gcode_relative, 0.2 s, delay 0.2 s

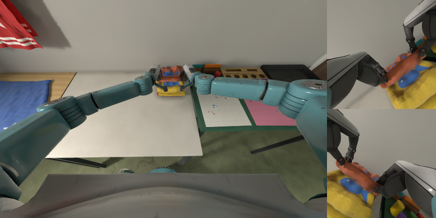R 652 -108 903, 47 22 -86, 86 8 50, 3, tips 16 32 125, 21 50 125, 7 50 125. L 651 20 902, 48 -21 -85, -86 7 -50, 3, tips 14 -36 125, 21 -52 126, 3 -54 126. Base. Head 0 57. Camera 139 0 1346, 54 0 -84, 0 -100 0

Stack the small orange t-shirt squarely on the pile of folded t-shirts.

T1 G91 G1 X-4.6 Y0.1 Z-6.1 A-0.5 B1.8 C0.4 S0.0
T2 G91 G1 X-4.7 Y-0.3 Z-5.7 A0.5 B1.8 C-0.4 S0.0
